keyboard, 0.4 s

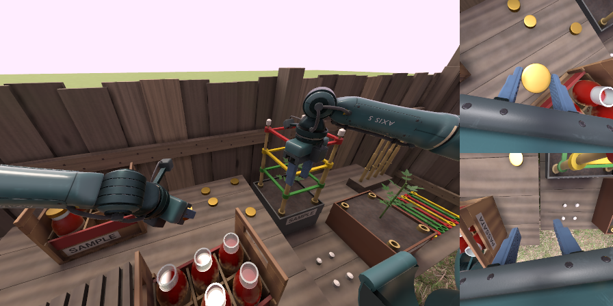R 195 282 349, -1 100 0, 86 1 51, 54. L -130 357 291, 22 84 50, 91 1 -42, 45. Base. Camera 564, 0 50 87, 100 0 0

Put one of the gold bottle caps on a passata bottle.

L> d62 r22 s76 e22 x10
